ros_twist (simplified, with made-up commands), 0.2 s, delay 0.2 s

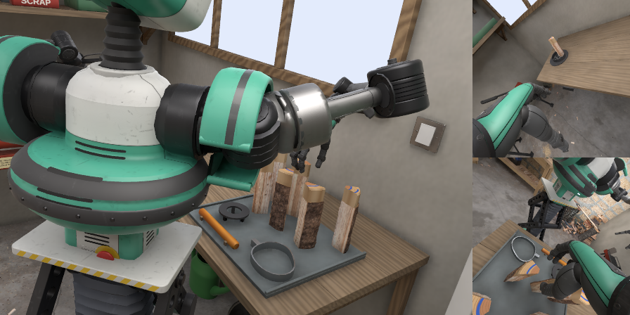R 412 -328 251, 1 -1 -100, -70 72 -2, 49, tips 15 15 124, 24 79 126, 6 79 125, -10 40 66, -21 39 60. L 412 324 294, 0 0 -100, -99 -11 0, 96, tips 15 12 123, 21 -106 124, 4 -106 125, -13 -107 122, -28 -104 102. Base. Camera -567 -318 643, 91 18 -38, 24 -97 11

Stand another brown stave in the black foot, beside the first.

right_twist: {linear: {x: -0.024, y: -0.021, z: -0.007}, angular: {x: 0.01, y: 0.02, z: 0.57}}
right_gripper: {position: 0.050}
right_thumb: {thumb_x: 0.000, thumb_y: 0.000, thumb_z: 0.000}
right_index: {index_x: 0.000, index_y: 0.000, index_z: 0.000}
right_middle: {middle_x: 0.000, middle_y: 0.000, middle_z: 0.000}
right_ring: {ring_x: 0.000, ring_y: 0.000, ring_z: 0.000}
right_little: {little_x: 0.000, little_y: 0.000, little_z: 0.000}
left_twist: {linear: {x: 0.000, y: 0.000, z: 0.000}, angular: {x: 0.00, y: 0.00, z: 0.00}}
left_gripper: {position: 0.096}
left_thumb: {thumb_x: 0.000, thumb_y: 0.000, thumb_z: 0.000}
left_index: {index_x: 0.000, index_y: 0.000, index_z: 0.000}
left_middle: {middle_x: 0.000, middle_y: 0.000, middle_z: 0.000}
left_ring: {ring_x: 0.000, ring_y: 0.000, ring_z: 0.000}
left_little: {little_x: 0.000, little_y: 0.000, little_z: 0.000}
cmd_vel: {linear: {x: 0.000, y: 0.000}, angular: {z: 0.00}}
